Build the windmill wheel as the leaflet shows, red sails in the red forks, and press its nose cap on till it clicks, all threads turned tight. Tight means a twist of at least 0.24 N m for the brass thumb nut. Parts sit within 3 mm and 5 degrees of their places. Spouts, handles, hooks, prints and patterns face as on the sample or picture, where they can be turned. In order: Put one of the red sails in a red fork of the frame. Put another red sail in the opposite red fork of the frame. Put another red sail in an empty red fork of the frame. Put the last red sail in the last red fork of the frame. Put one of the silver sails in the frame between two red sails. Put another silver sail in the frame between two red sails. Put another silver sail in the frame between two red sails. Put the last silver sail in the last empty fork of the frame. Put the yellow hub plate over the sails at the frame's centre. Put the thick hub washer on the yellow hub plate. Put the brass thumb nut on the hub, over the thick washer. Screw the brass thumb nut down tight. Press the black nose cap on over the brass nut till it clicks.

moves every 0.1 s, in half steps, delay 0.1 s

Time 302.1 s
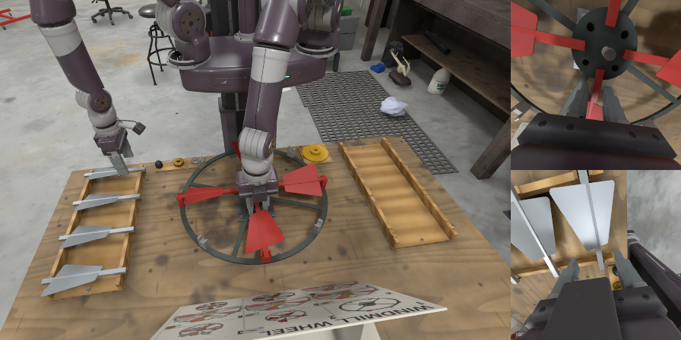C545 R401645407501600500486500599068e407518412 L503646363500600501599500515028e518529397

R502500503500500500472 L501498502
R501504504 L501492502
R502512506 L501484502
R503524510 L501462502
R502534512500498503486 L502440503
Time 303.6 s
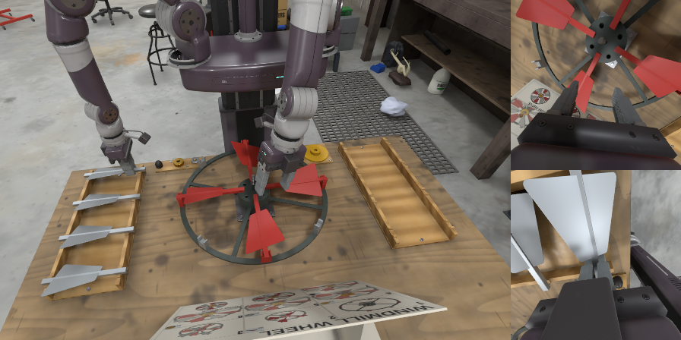C545 R401655409500600500485500599011e408528414 L513625364478597489586524546062e532509404

R502494503 L531492506497470525500
R502482503 L531492506498470527500
R501452502 L532490505501472527500
R506428501500498500500 L533490507501472527500
R519422495500490500500 L533492507501472527500
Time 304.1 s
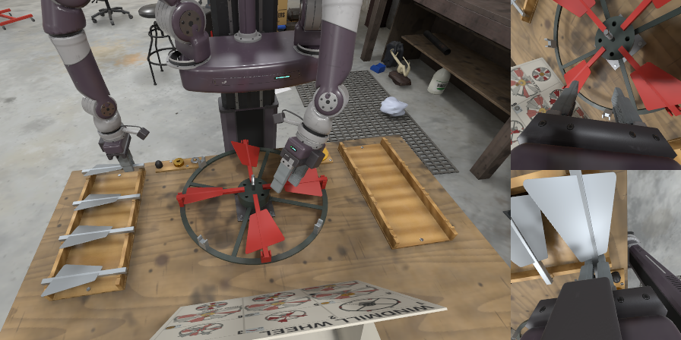C545 R401650409500600500485500599011e409524415 L519624365463590480565541563062e544511410

R534430491500480500500 L531492506502472529500
R550444486500472500500 L531492506504474527500
R562454481500466500500 L532492505505474529500
R568460479499462498500 L532492505505476529500
R569462478499460498500 L533492507505476529500
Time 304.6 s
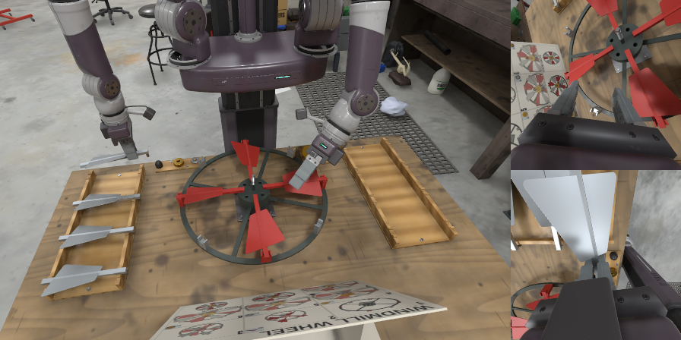C545 R410634405499600500467499594011e418508413 L527621366447580471536552578062e554513413

R568462479500460500500 L533490507508476527500
R569464481500460500500 L535490505510474525500
R570468482500460497500 L536492507512474521500
R569476481500460497500 L539492507512474518500
R566488480499462498500 L539494507514472514500
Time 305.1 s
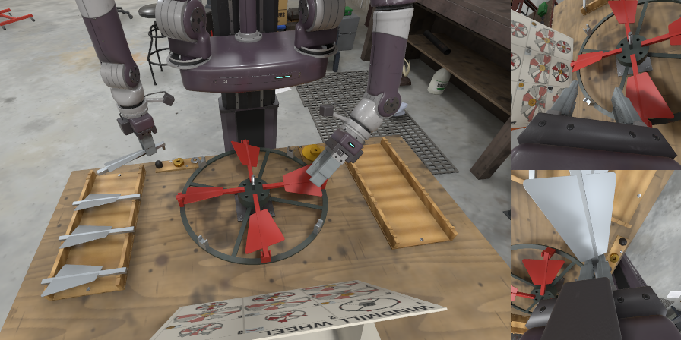C545 R427624399499600500436499577011e432498409 L536619367437569463504551586062e564516414

R566496480499462498500 L539494507516472513500
R567500482499460498500 L542492508514472512500
R568502479500460500500 L542492508514472512500
R568502479500460500500 L543494506513470513500
R566500480499462498500 L542494508514472514500
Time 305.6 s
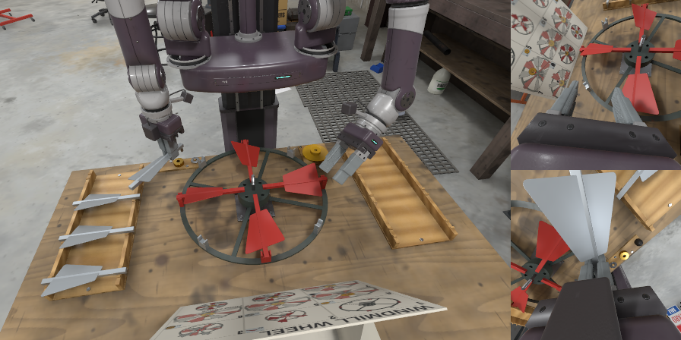C545 R446623393499600501412499547011e446496403 L548618368440566455474536589062e571515416

R567500482499462498500 L542494508514472514500
R566502480499460498500 L541492506514472514500
R566502480499460498500 L541492506514472514500
R563500480499462498500 L541492506512472516500
R552500484499468498500 L533494507510478513500
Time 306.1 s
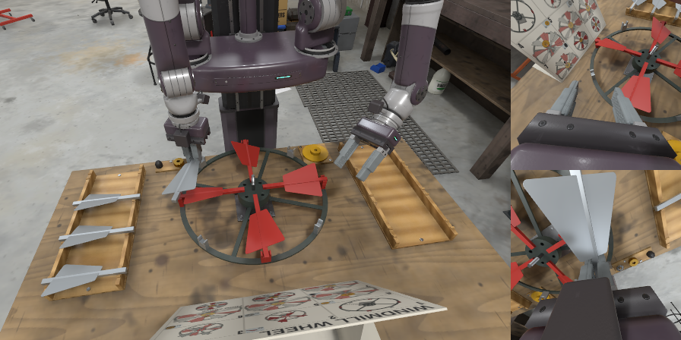C545 R462623387499600500401499514011e460496398 L559616369443564448447520583062e578514419

R541502490499476498500 L525496506507482509500
R536500494500480497500 L519496505506486508500
R537498491500480497500 L521494504506486508500
R546498487500472497500 L527494504507482509500
R557498482500466500500 L532494505508478514500
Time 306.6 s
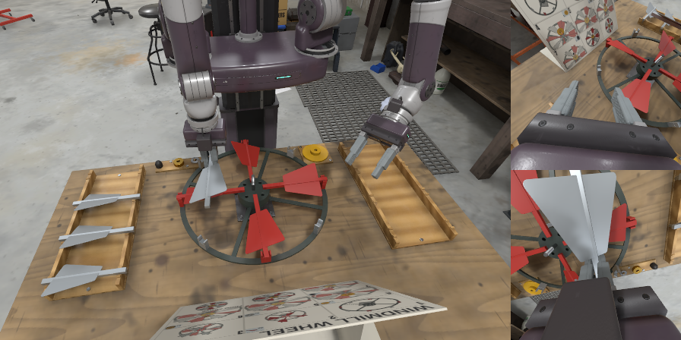C545 R473623383500600500400500492011e468497396 L566615370446563444434509574062e582514421

R563498480500462500500 L527494504507482512500
R565498479499462498500 L518496503506488508500
R563498480499462498500 L507496502502494503500
R562498479499462498500 L500498503
R562496479499462498500
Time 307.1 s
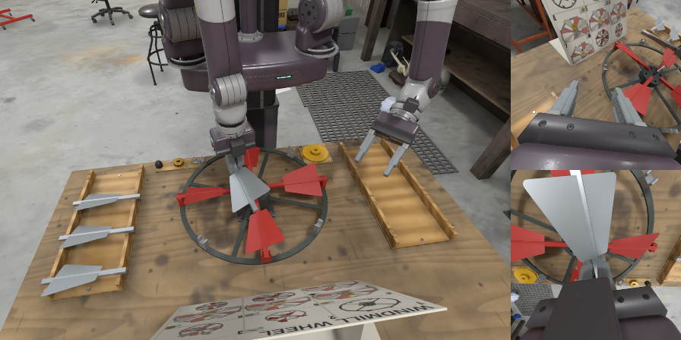C545 R490623378499600500409499459011e479499397 L572614371448561441425499566062e586514422

R562496479499462498500 L497498502
R562498479499462498500
R562498479499462498500
R559502481500464497500
R550506483500468497500
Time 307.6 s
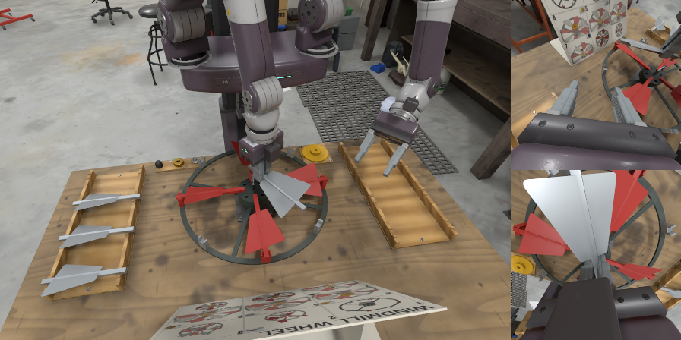C545 R507623372499600500428500430011e488503398 L571614371448561441425500566062e585514423

R538516487499476498500
R524528491499484498500
R510538497499492498500
R503544500
R498546501
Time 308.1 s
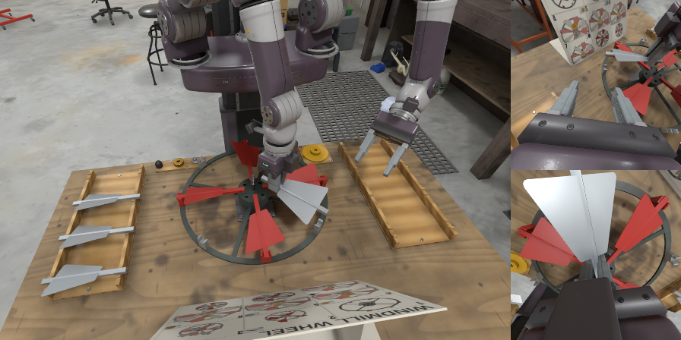C545 R514630369500600500441500420011e494511396 L571614371448561441425500566062e585514423

R498542501
R497528502
R497516502
hold
hold
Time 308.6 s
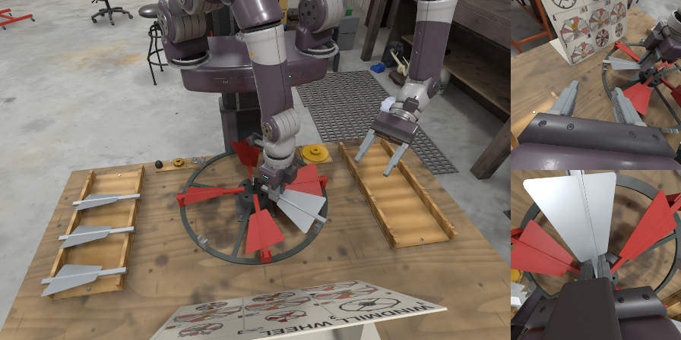C545 R514639369500600500440500420011e496518393 L571614371448561441425500566062e585514423

R498498501
hold
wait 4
R495496504 L494498502
hold
hold
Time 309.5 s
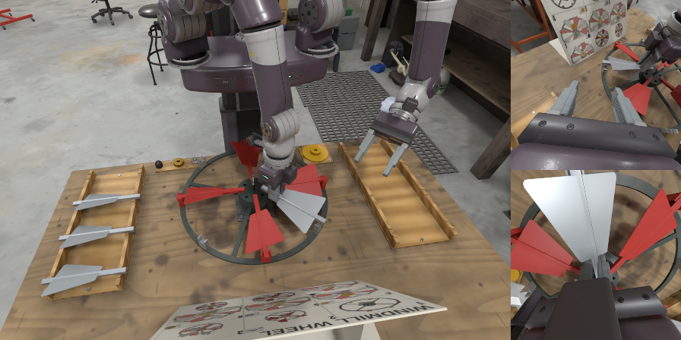C545 R514639369500600500440500420011e496518393 L571615371448561441425500566062e585514423

hold
R497500505
R493504508500498500500
R493508508
R495510507
R497512505
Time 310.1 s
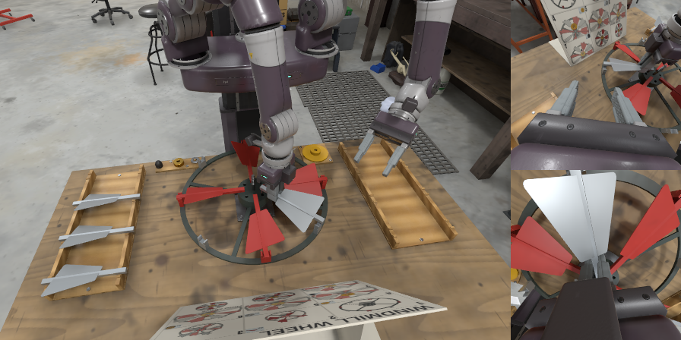C545 R513640370500600500441500419011e496518393 L571615371448561441425500566062e585514423

R497516502
R498518501
R498518501499500498500
R497516502
R496510501
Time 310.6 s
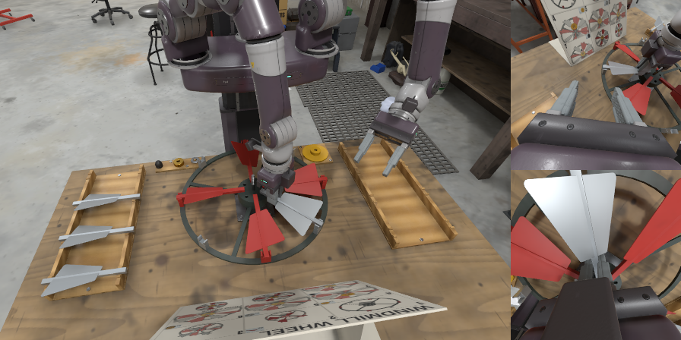C545 R513644370500600500441500419011e497522391 L571615371448561441425500566062e585514423

R497504502
R497502502
hold
hold
R497502502501500502517
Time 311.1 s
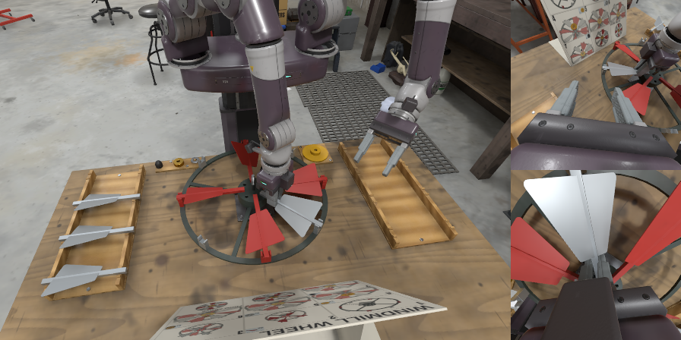C545 R513646370501600499441500419011e497523391 L571614371448561441425500566062e585514423

hold
hold
hold
R498494501
R498488501
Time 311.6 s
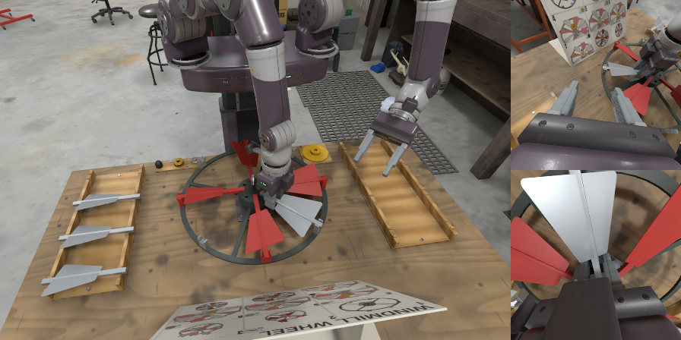C545 R513646370500600500441500419028e498524391 L571615371448561441425500566062e585514423

R497474502
R497452502
R485442497500498500540
R465446485500492500500
R438462473500486500500
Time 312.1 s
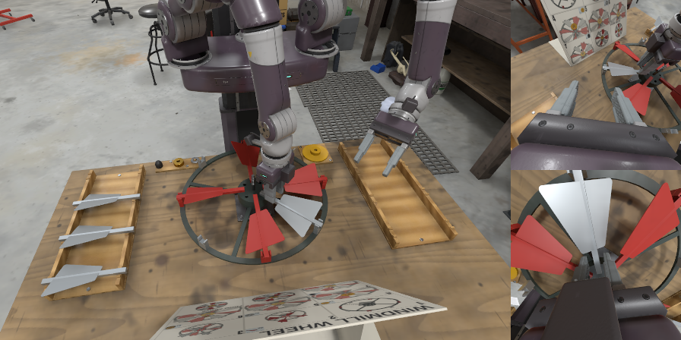C545 R512638370500600500441500419042e495516393 L571615371448561441425500566062e585514423

R413482462501482502500
R400496455500478500500
R394500454500476500500
R394500454500476500500
R394498454498478501500
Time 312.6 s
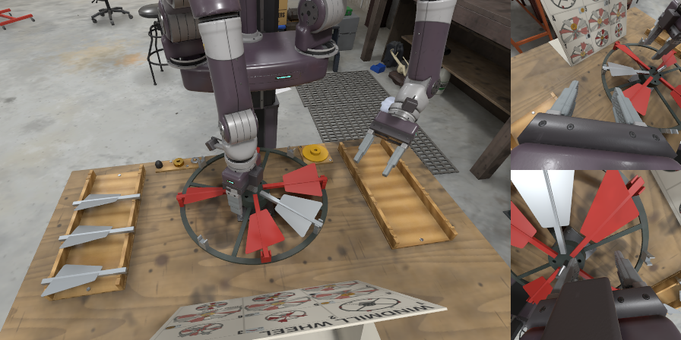C545 R491633360501600500456501410068e480512387 L571615371448561441425500566062e585514423

R394498454498478501500
R394500454500476503500
R395500451500476503500
R395500451498478501500
R394502454498478501500
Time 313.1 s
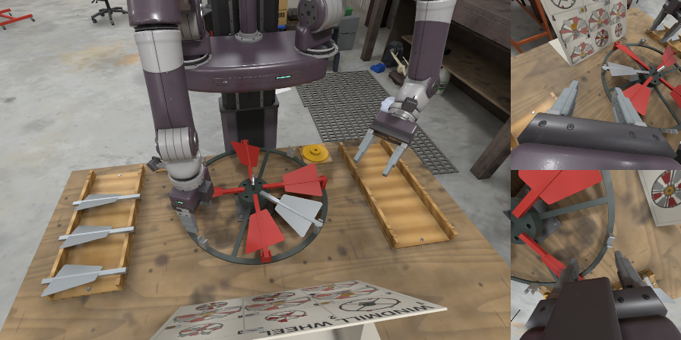C545 R465633348500600501475501403068e461514381 L571614371448561441425500566062e585514423

R394506454498476501500
R397512454498476501500
R399518453498478501500
R399520453498478501500 L498498501
R397522454498476501500
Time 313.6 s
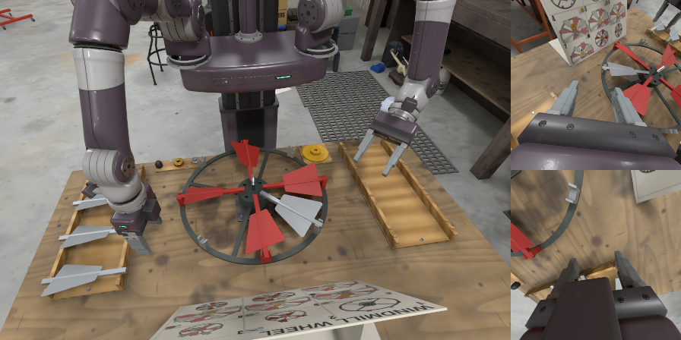C545 R438635335501600501496501400068e444523377 L571614371448561441425500566062e585514423

R402522458498478501500
R414522463498482501500
R436522471497486502500
R463524483497492502500
R485522494
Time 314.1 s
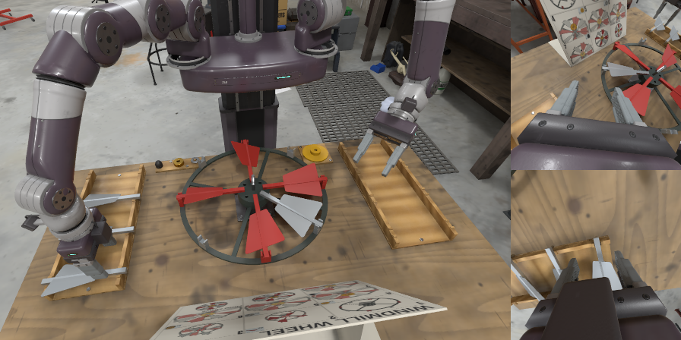C545 R416641325501600501513501401068e431538375 L570614371448562441425500566062e585514423

R496514498
R500506500
hold
hold
hold
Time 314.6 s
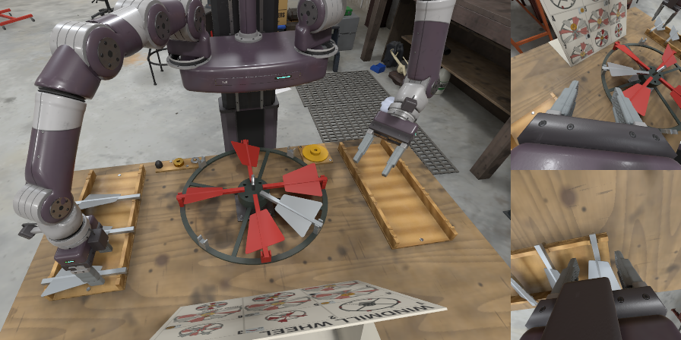C545 R414645324500600500514500401068e430542375 L571614371448561441425500566062e585514423

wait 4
R502498503
hold
hold
R501498502
hold
R501500502500498500472
R500504503
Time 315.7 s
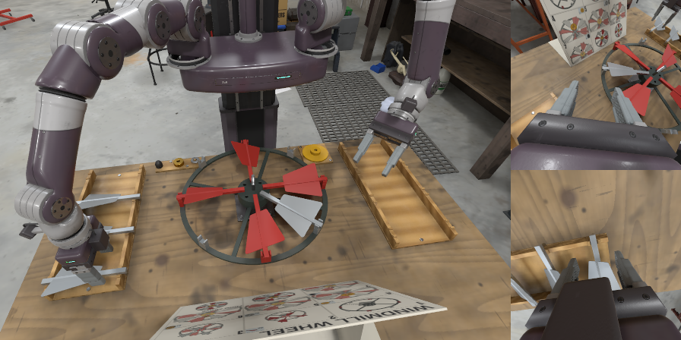C545 R414645324500600500514500401068e430542375 L571614371448561441425500566062e585514423

R500512503
R498526501
R498536501500500500486
R498536501
R500530503
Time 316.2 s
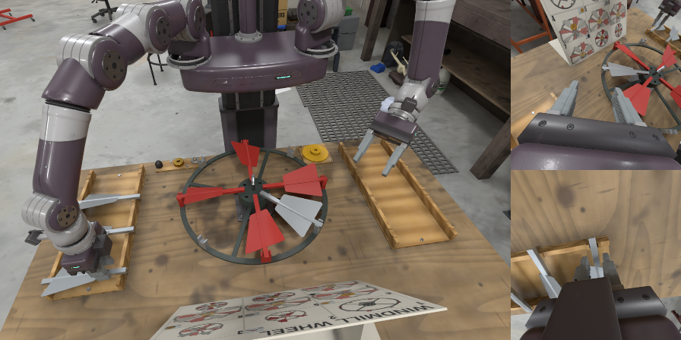C545 R414651324500600500515500401026e430547374 L571614371448561441425500566062e585514423

R500520503
R501510502
R501504502
hold
hold
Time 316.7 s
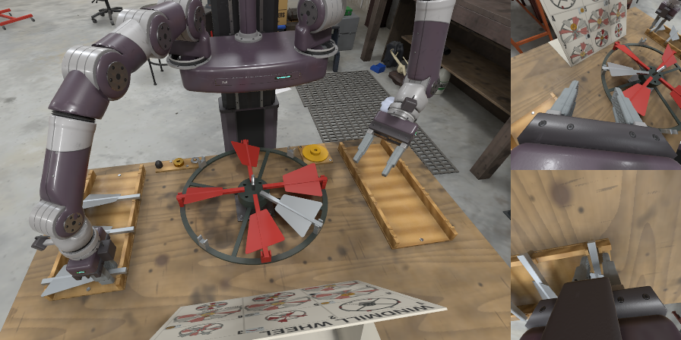C545 R414656324500600500515500401026e430553374 L571614371448561441425500566062e585514423

R500496503500500500474
hold
hold
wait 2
R501490502
R501478502
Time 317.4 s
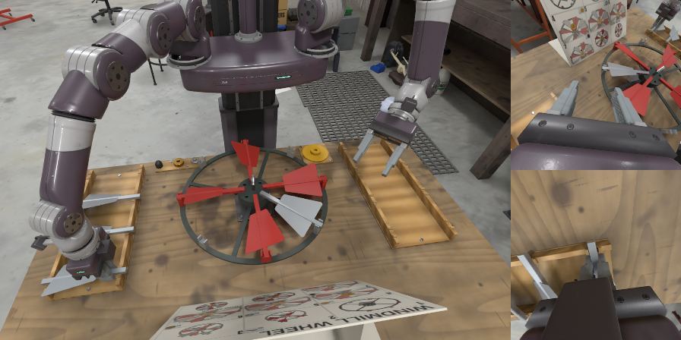C545 R414656324500600500515500401011e430552374 L571614371448561441425500566062e585514423

R501452502
R502428506500502500500
R513420513500510500500
R527428524500518500500
R543442535503528500500
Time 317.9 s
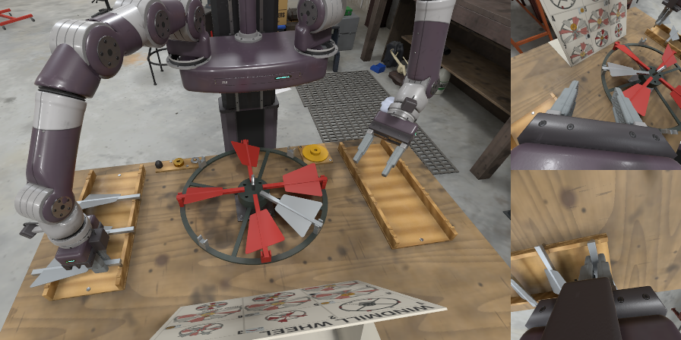C545 R415643324500600499512499401011e430540375 L570614371448562441425500566062e585514423

R552454540503536500500
R556460542502538499500
R556460542500538500500
R555460543500538500500
R556462545502540499500
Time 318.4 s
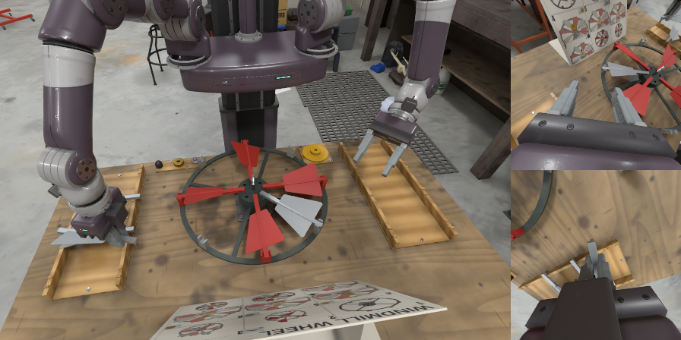C545 R427631334500600499482499402011e437521379 L571614371448561441425500566062e585514423

R556468545502540499500
R556476545502538499500
R556484545502538499500
R556492545503540500500
R555498543503540500500
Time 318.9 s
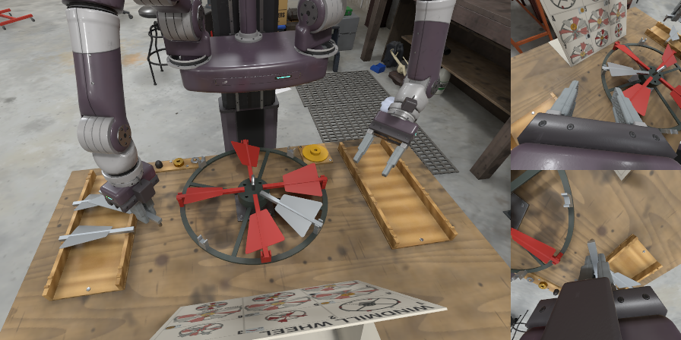C545 R442624344500600499450500414011e446509385 L571614371448561441425500566062e585514423

R555500543500538500500
R555498543500538500500
R555498543502538499500
R555498543502538499500
R555500543500538500500
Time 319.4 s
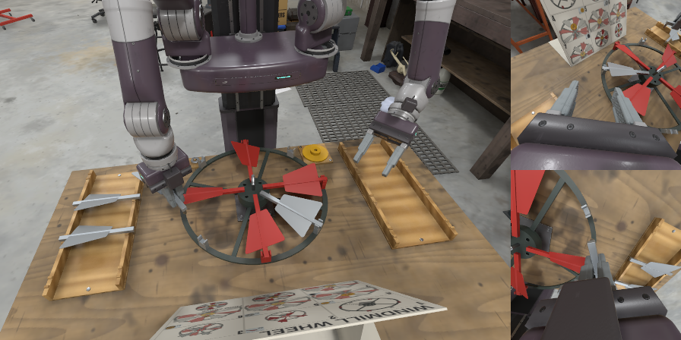C545 R455624354499600500425499434011e455505388 L571614371448561441425500566062e585514423

R555500543500538500500
R554498542502538499500
R553498544502538499500
R554498542500538500500
R555500543500538500500
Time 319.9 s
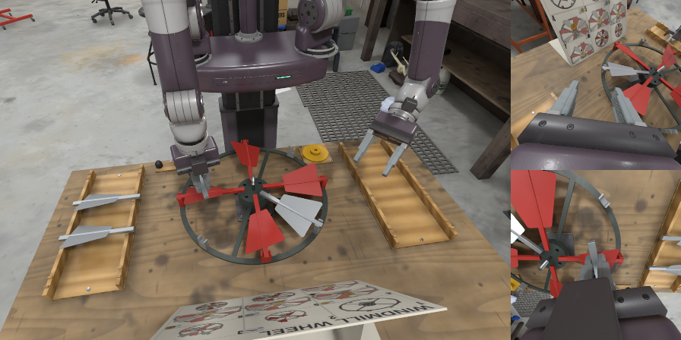C545 R470624366500600500406500467011e465502392 L571614371448561441425500566062e585514423

R555500543502538499500
R555498543500540497500
R555498543500538497500
R554498542502538499500
R552498543502538499500
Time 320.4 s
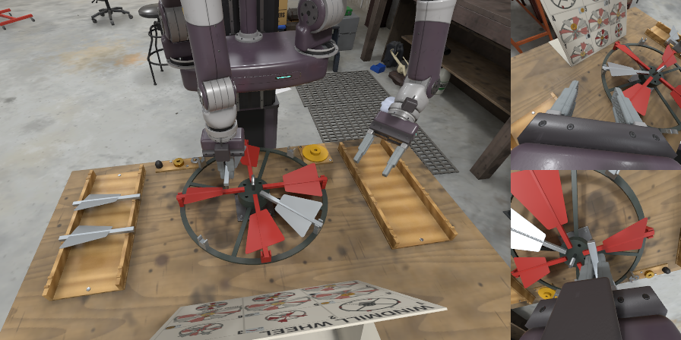C545 R485624376500600499400500501011e476500397 L571614371448561441425500566062e585514422

R553498544500538500500
R555500543500538500500
R555500543502538499500
R552500543502538499500
R550502540502536499500
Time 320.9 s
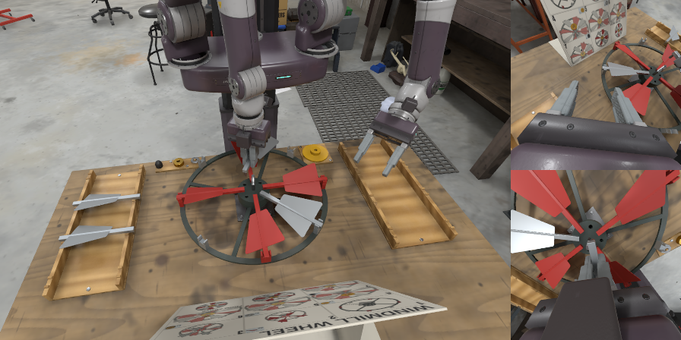C545 R499624387499600500406500535011e487500404 L571614371448561441425500566062e585514422

R544506536502532499500
R534518527500524497500
R522528518500516497500
R510538510500508500500
R502546506
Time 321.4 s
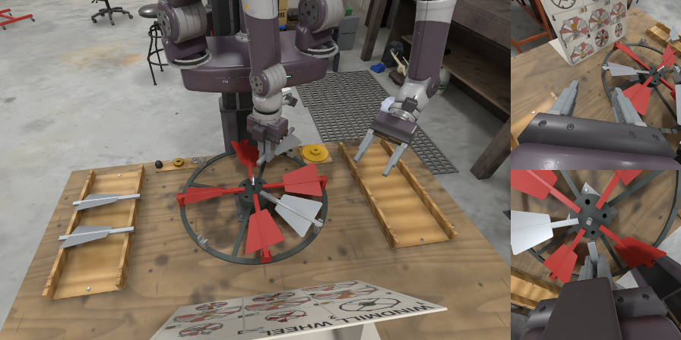C545 R509628394500600500418500558011e495503408 L571614371448561441425500566062e585514422

R500548503
R498542501
R498528501
R498516501
hold
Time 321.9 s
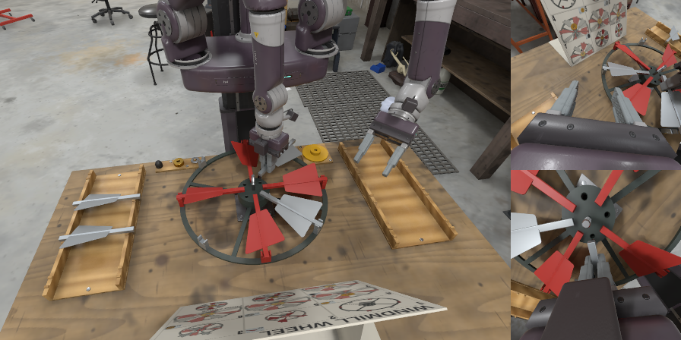C545 R510639395499600500419500559011e500513404 L571614371448561441425500566062e585514422

hold
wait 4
R497498502
R494498502
hold
hold
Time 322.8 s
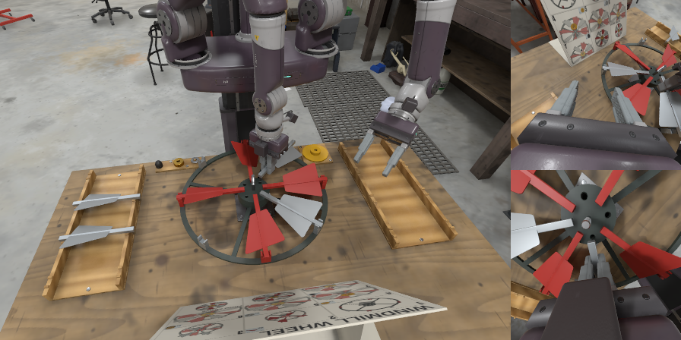C545 R510640395500600500419500559011e501513404 L571614371448561441425500566062e585514422

Re510500487
hold
R498500501
R497502502
R497504502502502499500
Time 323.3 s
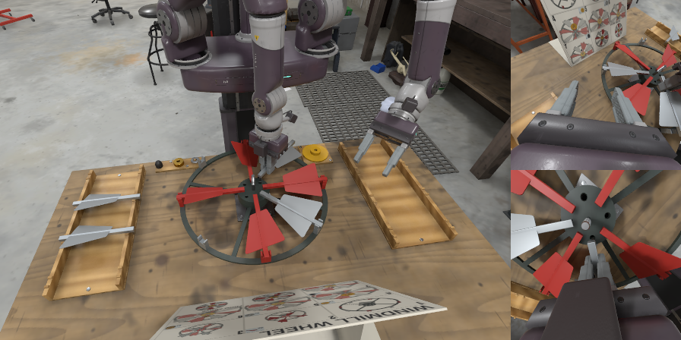C545 R510640395500600500419500559011e501513403 L571614371448561441425500566062e585514422

R498506501
R497510500
R497512500
R498514501
R497516502
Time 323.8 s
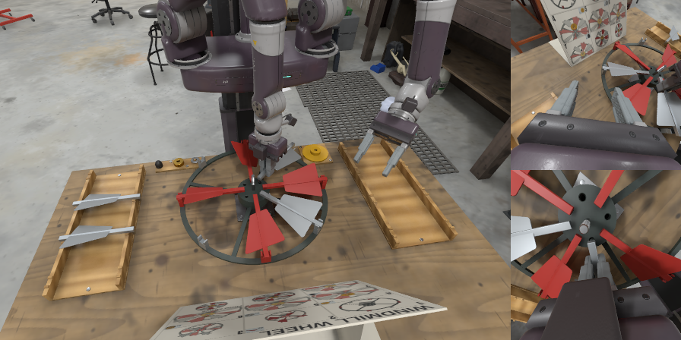C545 R509642395500600501419500559011e501516402 L571614371448561441425500566062e585514422

R497516502
R498512501
R498508501
Re516502488
R498500501500500500500e516500485
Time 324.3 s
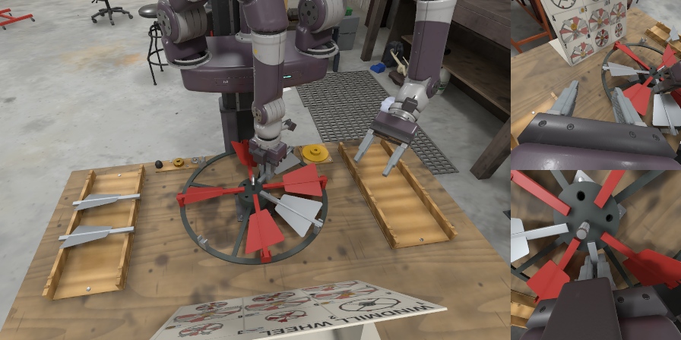C545 R509646395500600500419500559011e502519401 L571614371448561441425500566062e585514422

Re518500483
hold
hold
R498502504499500498517
hold
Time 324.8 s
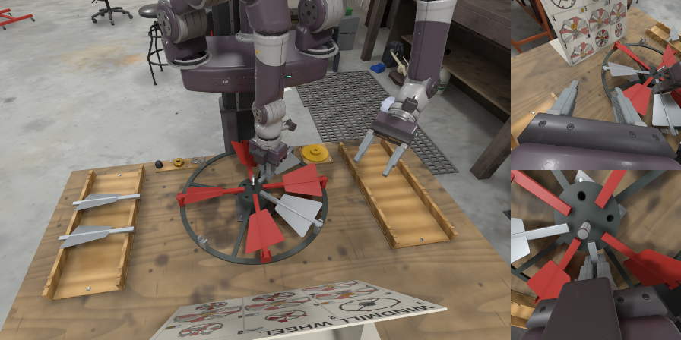C545 R509646394500600500419500559011e504519400 L571614371448561441425500566062e585514422

R497500502
hold
hold
R498492501
R498484501
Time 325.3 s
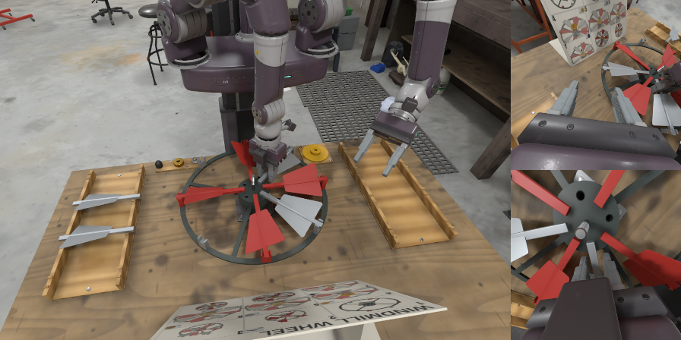C545 R509646395500600500419500559028e504520400 L571614371448561441425500566062e585514422

R498464501
R496444501e477450519
R492428499500502500500e469436525
R482426497501504502540e462434523
R460442486501510502500e455448505
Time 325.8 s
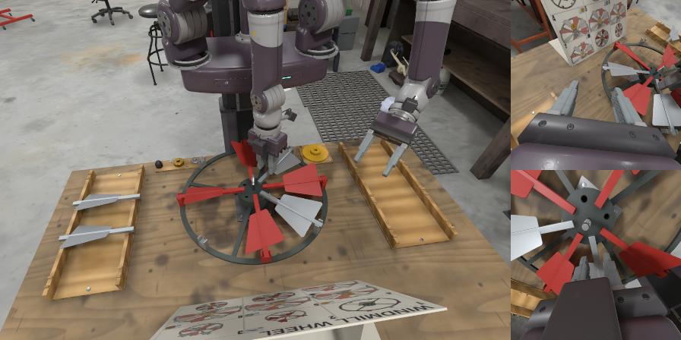C545 R509636394501600500420501559028e499510404 L571615371448561441425500566062e585514423

R434464476501514502500e445466485
R413484465500518500500e437484469
R401494459500522500500e428494461
R394500457500524500500
R392500458500524503500
